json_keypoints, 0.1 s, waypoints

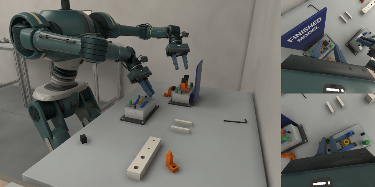R 439 68 85, 65 -10 -75, -14 -99 1, 13. L 507 267 173, 45 -46 -76, -72 -70 -1, 40. Base. Camera 869 -778 438, -46 81 -35, 87 50 1
{"right": {"points": [360.6, 80.1, 175.9, 440.8, 84.4, 85.2, 436.3, 52.1, 85.6]}, "left": {"points": [452.6, 321.9, 264.3, 485.3, 245.9, 172.4, 528.3, 287.6, 172.7]}, "base": [0.0, 0.0, 0.000]}

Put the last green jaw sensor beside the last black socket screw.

{"right": {"points": [360.4, 79.9, 167.1, 439.8, 78.1, 76.5, 437.0, 58.3, 76.8]}, "left": {"points": [453.9, 322.7, 264.6, 484.7, 245.8, 172.6, 528.9, 287.7, 172.6]}, "base": [0.0, 0.3, 0.000]}
